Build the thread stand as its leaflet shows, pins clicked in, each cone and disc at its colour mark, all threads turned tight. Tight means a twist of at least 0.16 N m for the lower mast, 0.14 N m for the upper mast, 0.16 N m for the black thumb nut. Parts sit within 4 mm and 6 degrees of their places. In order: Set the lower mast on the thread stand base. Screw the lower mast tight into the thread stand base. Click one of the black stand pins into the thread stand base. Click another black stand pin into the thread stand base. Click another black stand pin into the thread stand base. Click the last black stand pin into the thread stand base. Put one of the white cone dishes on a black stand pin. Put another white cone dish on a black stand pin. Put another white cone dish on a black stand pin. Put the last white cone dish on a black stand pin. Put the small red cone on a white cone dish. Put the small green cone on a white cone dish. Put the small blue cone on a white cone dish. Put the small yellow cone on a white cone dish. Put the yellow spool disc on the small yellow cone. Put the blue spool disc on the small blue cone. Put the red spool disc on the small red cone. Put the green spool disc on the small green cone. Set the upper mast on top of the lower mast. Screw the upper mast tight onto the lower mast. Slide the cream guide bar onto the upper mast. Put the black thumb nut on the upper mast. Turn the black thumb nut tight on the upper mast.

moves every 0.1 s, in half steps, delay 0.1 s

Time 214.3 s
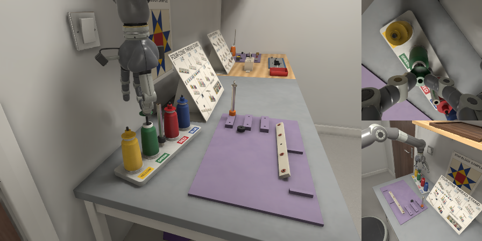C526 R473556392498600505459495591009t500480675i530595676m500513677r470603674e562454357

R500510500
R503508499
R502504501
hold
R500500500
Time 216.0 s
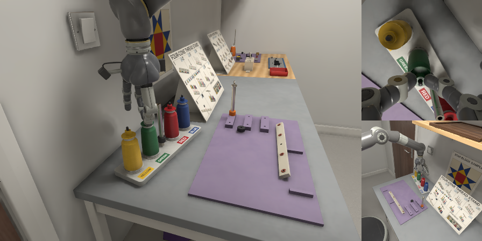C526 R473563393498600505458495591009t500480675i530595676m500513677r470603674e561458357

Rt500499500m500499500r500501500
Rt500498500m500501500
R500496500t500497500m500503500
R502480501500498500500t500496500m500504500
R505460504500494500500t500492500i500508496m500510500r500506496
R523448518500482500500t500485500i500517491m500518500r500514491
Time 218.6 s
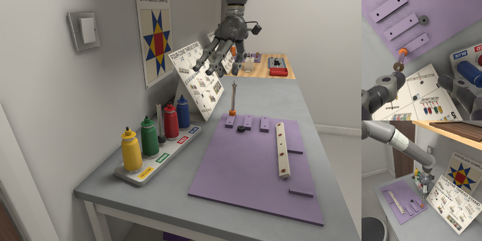C526 R543547449493600495422491439049t500463676i530623659m500535678r470625657e613428398

R532512527500484500500
R519508512501492498500
R506502502
hold
hold
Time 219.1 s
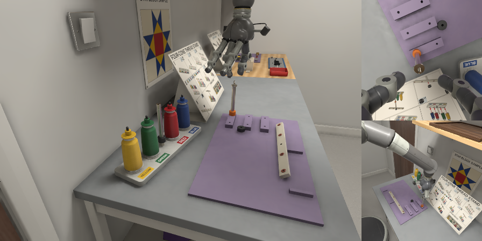C526 R549549454494600493429491430049t500463676i530623659m500535678r470625657e617430402

R499522502t500504500i500502498m500496500
R499546502t500505500m500495500
R500564500t500505500
R500568500t500505500m500495500
R501570498t500505500m500496500
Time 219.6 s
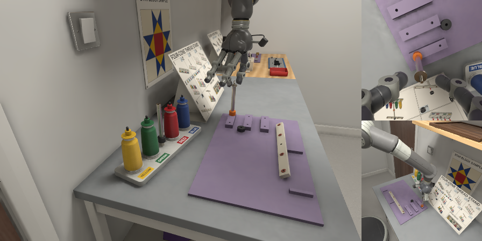C526 R549560454494600493429491430040t500467676i530622660m500531678r470625657e615435404

R501570498501500503500t500505500m500496500
R500564500t500505500m500496500
R500554500t500505500m500496500
R500540500t500505500m500496500
R500526500t500505500m500496500
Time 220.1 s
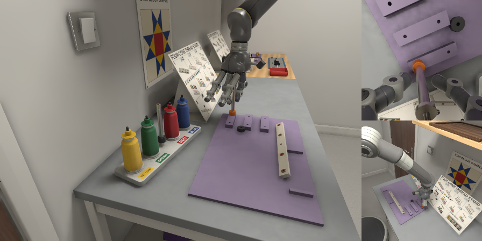C526 R549577454494600493429491430028t500474676i530621660m500525678r470625657e612445409

R500512500t500505500m500496500
Rt500505500m500496500
Rt500505500m500496500
Rt500505500m500496500
Rt500505500m500496500
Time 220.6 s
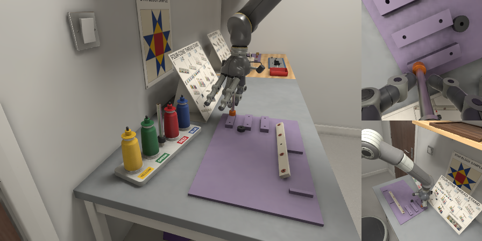C526 R549580454493600494429491430015t500480676i530621660m500519678r470625657e611447410

Rt500505500m500496500
R500500500t500501500m500499500
Rt500506497i500502499m500490496r500498502
R500498500t500513494i500498502m500479491r500494505
R500478500t500518491i500494505m500472486r500493506
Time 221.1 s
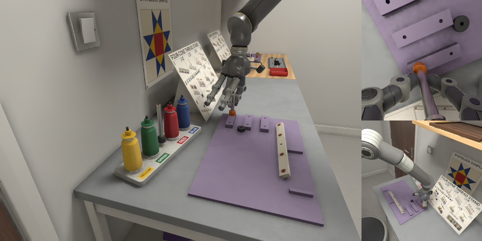C526 R549580454493600494429491430010t500484676i530622660m500517678r470624658e611447410

R497452497500498500500i500492506r500492506
R482432486500490500500t500518492i500492506m500473487r500492506
R464426472500480500500i500492506r500492506
R442430458501472498500i500492505r500492505
R429440451499468497500i500492505r500492505
